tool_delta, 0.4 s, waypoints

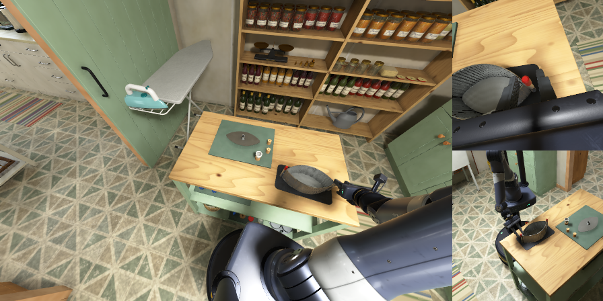R 504 616 270, 15 68 72, 98 0 -20, 31. Base. Camera 1524, 0 81 59, 100 0 0

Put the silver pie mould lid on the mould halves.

R513458472506500494515
